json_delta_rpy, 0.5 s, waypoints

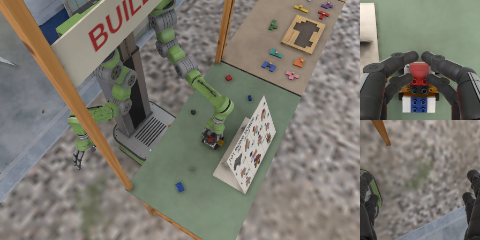R 158 -502 143, 20 -28 -94, -20 -95 24, 126, tips 18 -74 147, 18 74 147, -18 74 147, -18 -74 147. L 570 -43 95, 1 -32 -95, -100 -4 0, 3, tips 18 9 146, 18 -10 146, -18 -17 146, -18 17 146. Base. Camera 801 -612 1387, -29 39 -87, 80 60 0

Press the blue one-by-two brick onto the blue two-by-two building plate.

{"right": {"position": {"x": -0.3, "y": 0.0, "z": -0.1}, "rotation": {"roll": -0.1, "pitch": 0.0, "yaw": 0.0}}, "left": {"position": {"x": -0.2, "y": -0.2, "z": 4.0}, "rotation": {"roll": -0.1, "pitch": -0.1, "yaw": 0.0}, "grip": 0.25, "thumb": {"thumb_x": 0.0, "thumb_y": 14.6, "thumb_z": 0.3}, "index": {"index_x": 0.0, "index_y": -13.3, "index_z": 0.4}, "middle": {"middle_x": 0.0, "middle_y": -6.0, "middle_z": 0.0}, "ring": {"ring_x": 0.0, "ring_y": 6.0, "ring_z": 0.1}}}
